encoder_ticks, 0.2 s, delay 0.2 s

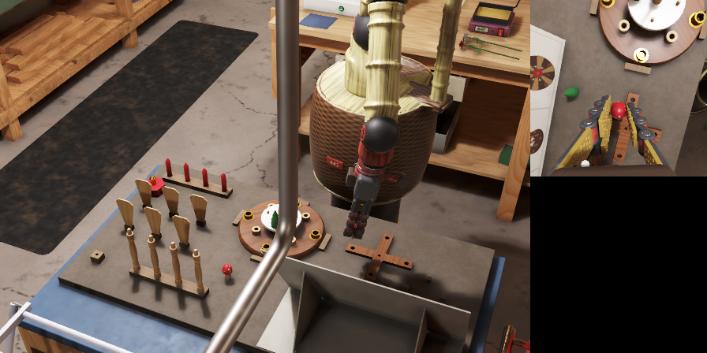R joints -34 11 43 88 -14 38 104, 498 269 136, 8 -12 -99, -86 -52 0, 22. Torso joints 291. Base. Camera 1538 907 1245, -59 -52 -62, -65 76 -3
1659,2175,2543,3049,1892,2482,3232,22,291,0,0,2048

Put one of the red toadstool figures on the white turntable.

1783,2111,2557,3121,1871,2446,3129,0,291,0,0,2048
